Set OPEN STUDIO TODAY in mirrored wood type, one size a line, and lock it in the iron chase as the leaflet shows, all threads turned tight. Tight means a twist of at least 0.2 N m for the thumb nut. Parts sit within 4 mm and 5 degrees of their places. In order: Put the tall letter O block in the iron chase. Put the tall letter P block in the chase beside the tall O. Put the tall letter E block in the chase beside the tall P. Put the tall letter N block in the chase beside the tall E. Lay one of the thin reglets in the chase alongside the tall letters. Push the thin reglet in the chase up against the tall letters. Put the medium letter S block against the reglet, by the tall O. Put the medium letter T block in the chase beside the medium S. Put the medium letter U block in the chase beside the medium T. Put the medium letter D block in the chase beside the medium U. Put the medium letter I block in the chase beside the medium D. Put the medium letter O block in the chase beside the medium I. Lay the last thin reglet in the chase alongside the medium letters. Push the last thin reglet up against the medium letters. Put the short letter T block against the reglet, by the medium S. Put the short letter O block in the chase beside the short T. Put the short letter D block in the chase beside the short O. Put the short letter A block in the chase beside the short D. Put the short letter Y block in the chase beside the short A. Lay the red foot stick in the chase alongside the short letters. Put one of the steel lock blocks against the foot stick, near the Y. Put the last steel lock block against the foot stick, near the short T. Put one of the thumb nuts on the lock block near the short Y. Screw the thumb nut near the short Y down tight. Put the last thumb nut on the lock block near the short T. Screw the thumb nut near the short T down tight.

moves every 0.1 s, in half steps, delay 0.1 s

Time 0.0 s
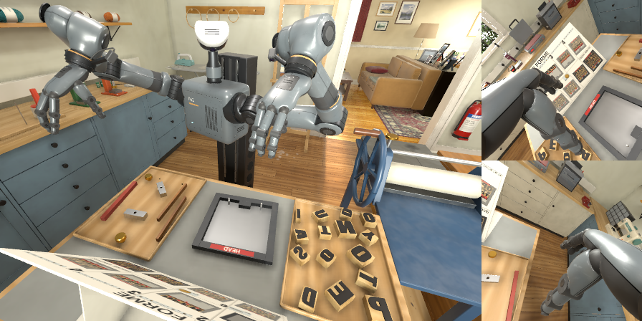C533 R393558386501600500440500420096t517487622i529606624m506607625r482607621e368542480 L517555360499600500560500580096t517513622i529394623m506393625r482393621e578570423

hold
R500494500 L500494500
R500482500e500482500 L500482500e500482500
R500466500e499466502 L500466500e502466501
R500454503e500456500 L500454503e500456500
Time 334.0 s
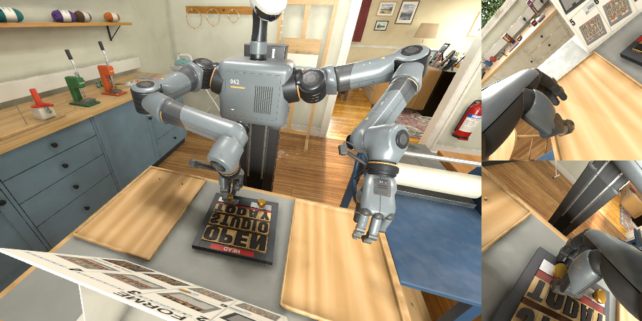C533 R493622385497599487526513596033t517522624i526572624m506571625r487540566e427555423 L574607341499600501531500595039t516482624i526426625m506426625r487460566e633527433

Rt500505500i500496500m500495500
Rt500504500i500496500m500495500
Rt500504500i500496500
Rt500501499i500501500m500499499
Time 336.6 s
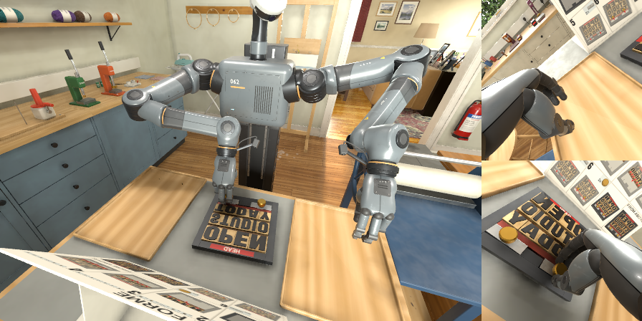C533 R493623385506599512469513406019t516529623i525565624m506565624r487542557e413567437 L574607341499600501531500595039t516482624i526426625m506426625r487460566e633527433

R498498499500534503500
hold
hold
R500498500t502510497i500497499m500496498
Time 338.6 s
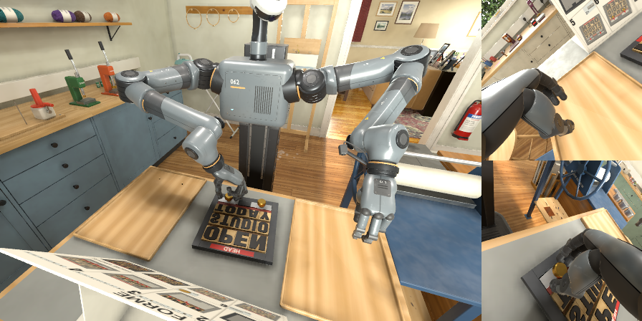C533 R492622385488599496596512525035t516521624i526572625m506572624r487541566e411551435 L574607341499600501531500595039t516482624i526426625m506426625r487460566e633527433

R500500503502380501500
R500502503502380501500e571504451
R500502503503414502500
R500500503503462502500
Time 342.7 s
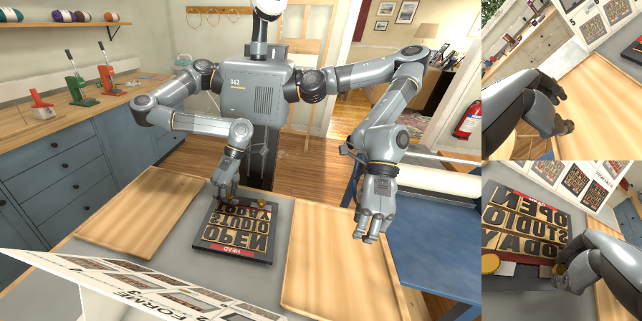C533 R493623384508599509437512423021t517527624i525564625m506565624r486543556e419568432 L574607341499600501531500595039t516482624i526426625m506426625r487460566e633527433

R502498501500398500500t500498500i500502500m500502500e443456540
R500498503501382498500i500502500m500503500
R500500503501380498500t500495500i501507500m500506500r500499503
R500500503498378499500r500498506e460452540
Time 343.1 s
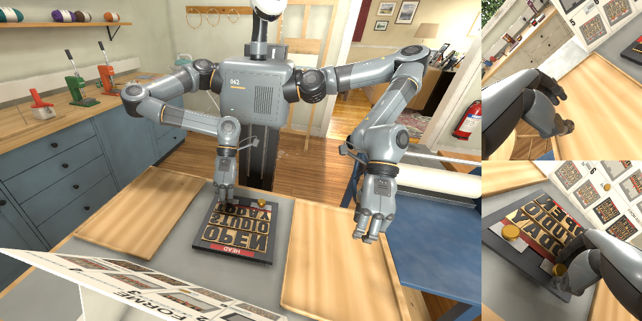C533 R493623385501599512495512401025t517525624i525567625m506567624r486543556e409561438 L574607341499600501531500595039t516482624i526426625m506426625r487460566e633527433

R502498501500384497500r500498507
R500498500500396497500r500499506e493432502 Le500500500
R500498500500408497500r500500504
R498498499501412498500
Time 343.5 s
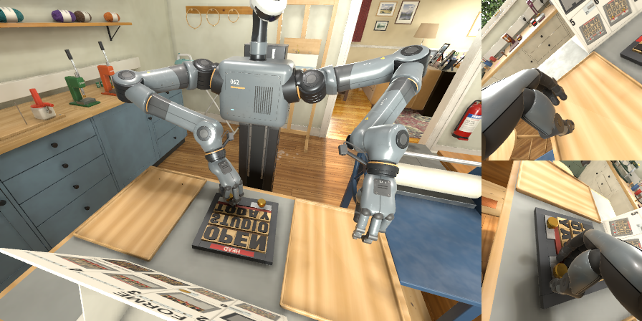C533 R493623385492599508571511431035t516521624i526573625m506572624r487540564e404549443 L574607341499600501531500595039t516482624i526426625m506425625r487460566e633527433

R500498500500414500500
R500498500500414500500r500500501e523510472
R500498500501404498500
R500498503503394500500
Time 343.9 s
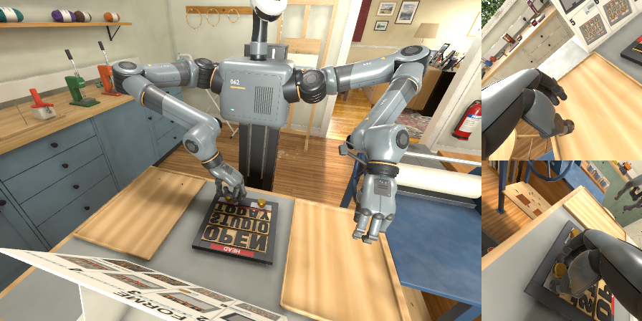C533 R493622385489599500599511487035t516521624i526573625m506572624r487541566e408545439 L574607341499600501531500595039t516482624i526426625m506426625r487460566e633527433

R502498501503386500500
R502500501502382501500
R500500500502380501500e568514448
R499502502502380501500
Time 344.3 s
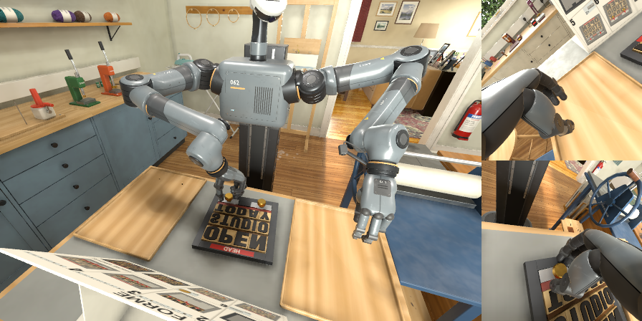C533 R493622385492599492576511563035t516521624i526573625m506572624r487540567e418552429 L574607341499600501531500595039t516482624i526426625m506425625r487460566e633527433

R499500502502414501500
R500500500502464501500
hold
R499500502
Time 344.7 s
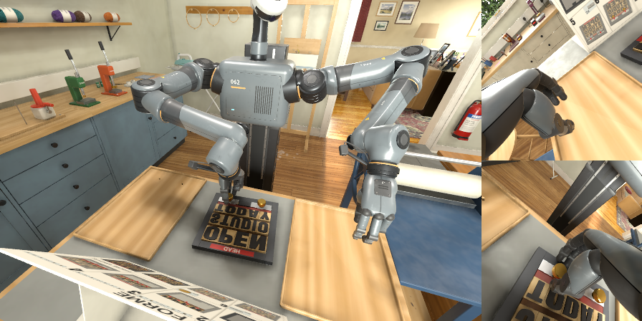C533 R493622385498599489527511596035t516521624i526573625m506572624r487540567e427554423 L575607341499600501531500595039t516482624i526426625m506426625r487460566e633527433

Rt500502500i500497500
Rt500506500i499493500m500496501
hold
Rt500505500i499493500m500495500
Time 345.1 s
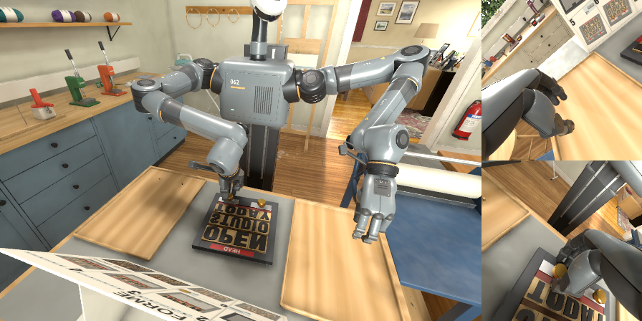C533 R493623385497599489527511596031t517523624i526570625m506572625r487540567e427554423 L574607341499600501531500595039t516482624i526426625m506426625r487460566e633527433

Rt500505500m500494500
Rt501503499i500497499m500498499
Rt501507498i500496498m500498498r500500497
hold
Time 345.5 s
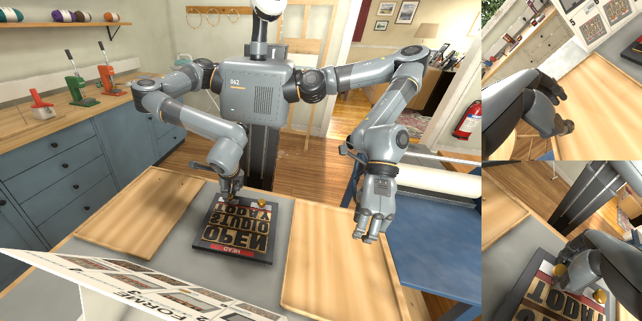C533 R493622385497599489527511596022t516527624i525565625m506566625r487540567e428554423 L574607341499600501531500595039t516482624i526426625m506426625r487460566e633527433

Rt501507498i500495499m500497499r500500497
R502500501500534500500t501509498i500494499m500496500r500500497
R502500501499582502500t501510498i499493499r500500497e454494528
R502498501498610499500r500500497
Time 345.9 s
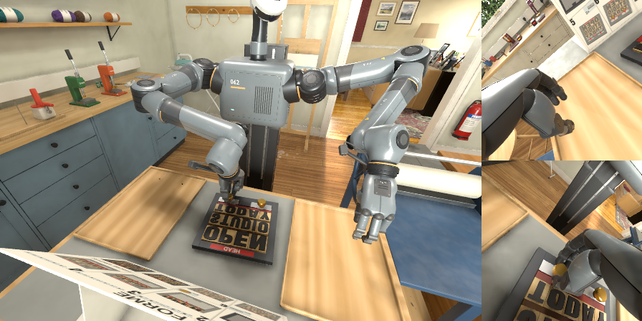C533 R493623385496599490536511593020t517528623i525564625m506565624r487541563e426554424 L574607341499600501531500595039t516482624i526426625m506425625r487460566e633527433

R500500500498618499500t501511497m500497499r500500497e433484550
R501500498500618500500
R501500498500616500500r500501497e447468548
R501500498498608499500t501509498
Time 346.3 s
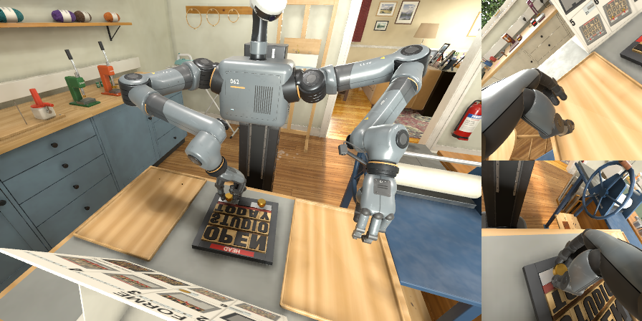C533 R493623385489599496593512535019t516528623i525564625m506565624r487541559e413551433 L574607341499600501531500595039t516482624i526426625m506426625r487460566e633527433

R500500497498596499500i500494498m500497499
R498500499498586499500t501508498m500498499r500501499
R498500499498586499500i500495498e477518528
R498500499499588502500t501509498m500497499
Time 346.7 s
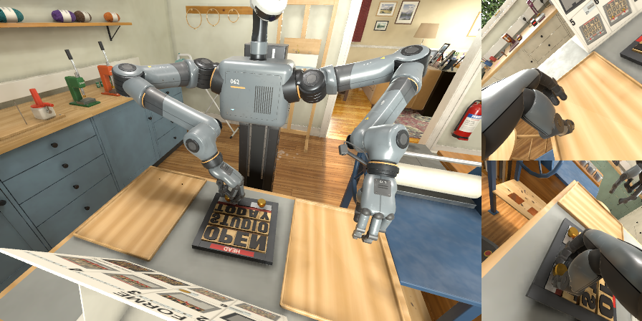C533 R493623385490599504592511463020t516528623i525564625m506565624r487542557e406545441 L574607341499600501531500595039t516482624i526426625m506426625r487460566e633527433

R498500499499592502500t502510497i500494498r500501500
R498500499499602502500t502512497i499492498m500495499
R497500498499614502500t502512497e519550481
R497500498499620502500t502513497i499491498m500494498
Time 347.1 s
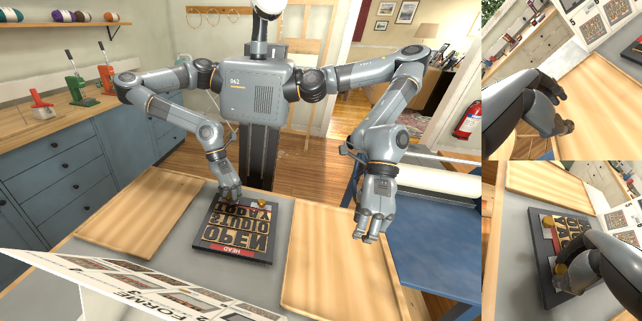C533 R493623385495599510548511413019t516529623i525564625m506565624r486543556e404555443 L574607341499600501531500595039t516482624i526426625m506426625r487460566e633527433

R497500498499620502500t502512497e550544452
R496500499499620502500i499492498m500495498
R497500500500610503500t501511497i499493498m500496499e563540452
R497498500500568503500t501510497m500497499
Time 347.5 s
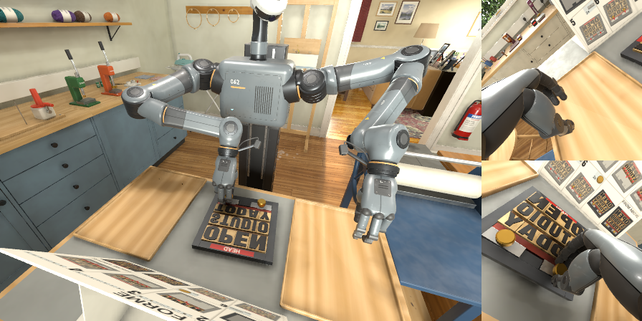C533 R493623384506599510463511408019t517529623i525564625m506564624r486543556e413565435 L574607341499600501531500595039t516482624i526426625m506425625r487460566e633527433

Rt501509498i500494498
Rt501507498i500495498m500498499
Rt501506499i500496499m500499500
Rt501505499i500497499
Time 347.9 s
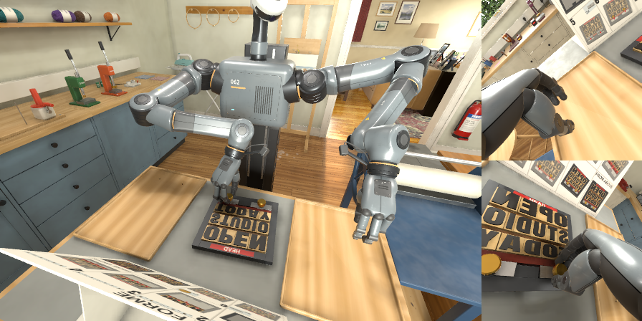C533 R493623384507599508437511423020t516528623i525564625m506565624r486543556e419568431 L574607341499600501531500595039t516482624i526426625m506425625r487460566e633527433

R499498502t500502500i500499500
R499498502499488502500t499500500i500501500m500501500
R499498502499446502500t500499500i500501500
R500498503500404500500t500498500i500502500m500502500
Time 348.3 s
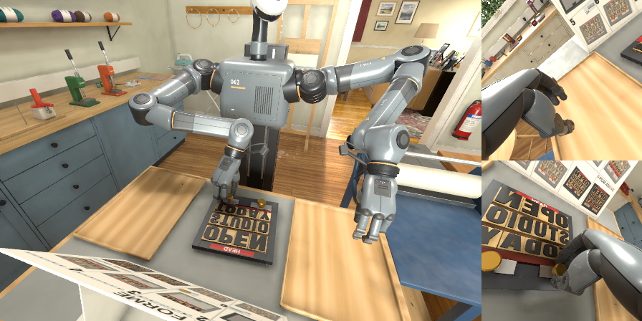C533 R493623384506599508440510421022t516527624i525565625m506565625r486543556e419567431 L574607341499600501531500595039t516482624i526426625m506426625r487460566e633527433

R500498503501384498500t500498500i500502500m500503500e434450553
R500498503501378498500t500494500i501507500m500506500r500499502
R502500501501380498500t500496500r500498506
R503500502500384497500i500505500r500497507e474444525
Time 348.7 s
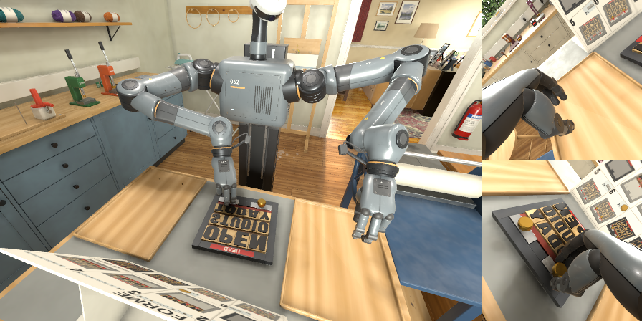C533 R493623385497599510525511404031t516523624i526570625m506570625r487542558e407558441 L574607341499600501531500595039t516482624i526426625m506425625r487460566e633527433

R502498501500396497500i500502500r500498506e492430507 Le500500500
R500496500500406497500m500501500r500499504
R498496499500414497500i500499500r500500503
R498500499501416498500
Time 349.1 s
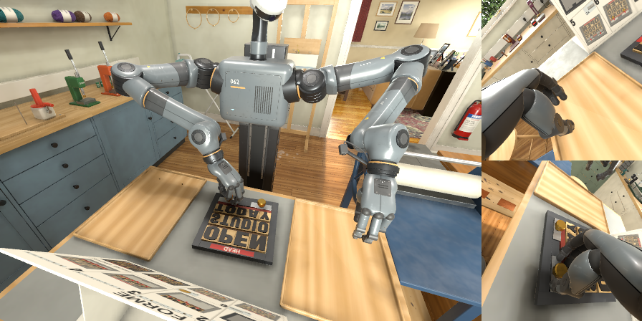C533 R493623385491599505584510446035t516521624i526573625m506572625r487540565e404545443 L574607341499600501531500595039t516482624i526426625m506426625r487460566e633527433

R501498498501418498500e522504474
R503498500501410498500e518552476
R500498503500396500500
R500498503502384501500
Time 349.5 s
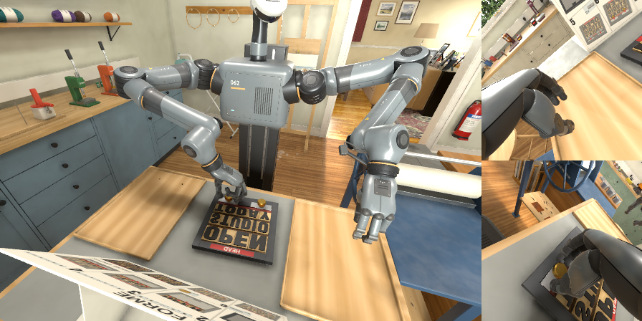C533 R493622385490599498599510508035t516521624i526572625m506573624r487540566e408547438 L574607341499600501531500595039t516482624i526426625m506425625r487460566e633528434

R500500503503380500500
R502500501503380500500e571518443
R500500500502380501500
R500500500502402501500
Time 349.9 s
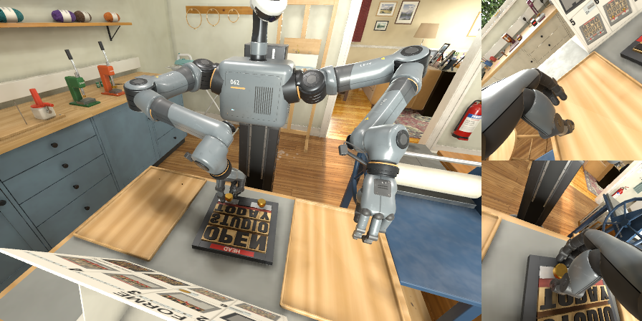C533 R493622385495599491557510582035t516521624i526572625m506573624r487540566e420554428 L574607341499600501531500595039t516482624i526426625m506426625r487460566e633527433

R500500500502448501500
R500500500
hold
hold
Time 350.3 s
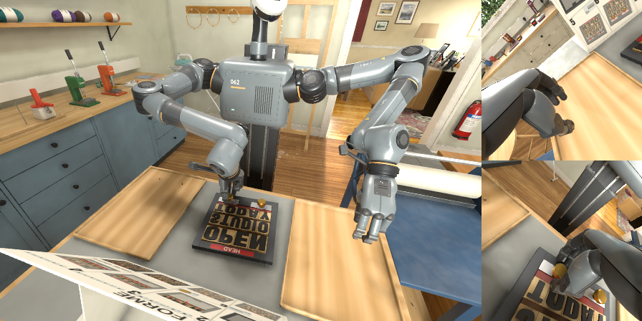C533 R493623385498599490526510596035t516521624i526572625m506573624r487540566e428555423 L574607341499600501531500595039t516482624i526426625m506426625r487460566e633527433

Rt501506500i499494500m500495500
hold
Rt500506500i499494500m500495500
Rt500505500i500496500m500495500
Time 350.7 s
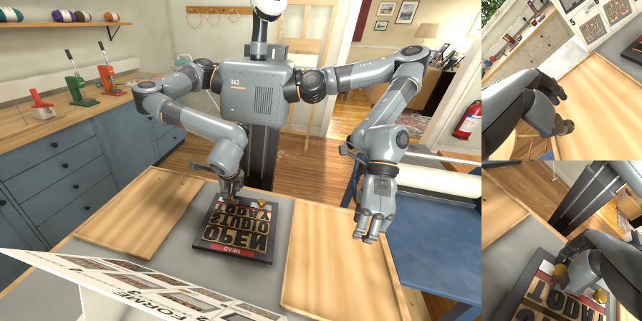C533 R493623385497599490526510596025t517526624i525567625m506568625r487540566e428555423 L574607341499600501531500595039t516482624i526426625m506425625r487460566e633527433

Rt500502499i500498499m500499499
Rt501506498i500497499m500498499r500500498
Rt501511497i500495498m500497498r500500497
Rt501511497
R500500503500522500500t501512497i499494499m500496499r500500497e488494506
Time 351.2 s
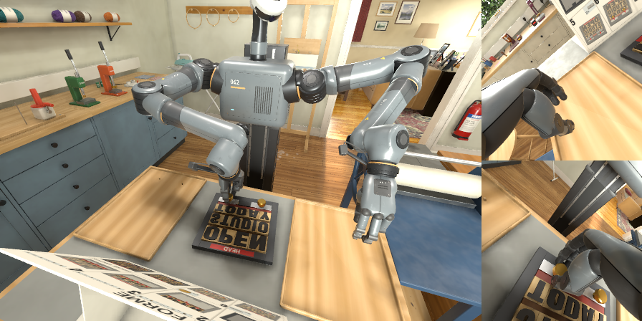C533 R493623385497599490526510596020t517528623i525565624m506565624r487540565e428555423 L574607341499600501531500595039t516482624i526426625m506426625r487460566e633527433

R500500503500568500500m500496499r500500497
R502498501498604499500t501512497i499494499m500495499r500500497e438494541
R502500501498618499500t501514496i499493498r500500497
R502500501500618500500m500495498e433480555
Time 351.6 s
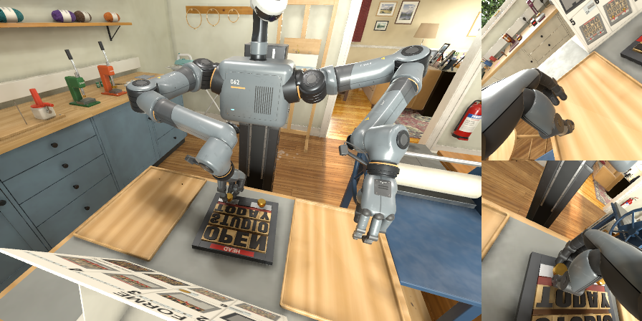C533 R493623385493599492565510575019t516529623i525564625m506565624r487540561e421554427 L574607341499600501531500595039t516482624i526426625m506425625r487460566e633527433

R501500498500616500500m500494498r500501497
R501500498498612499500t503513496
R500500497498602499500
R500500497498590499500r500501499
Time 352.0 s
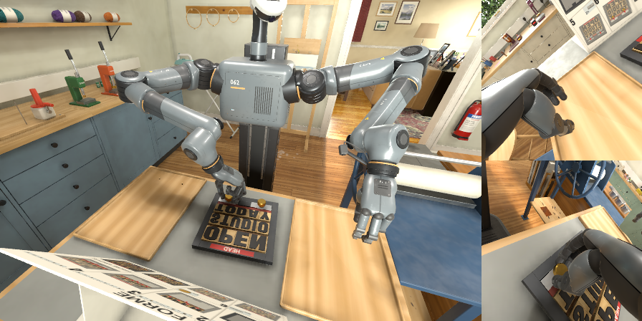C533 R493623385490599500599510500019t516529623i525563624m506565624r487541558e408549438 L574607341499600501531500595039t516482624i526426625m506426625r487460566e633527433

R500500497500588500500
R501500498500588500500e483530523 Le501500498
R498500499498590499500
R498500499498600499500
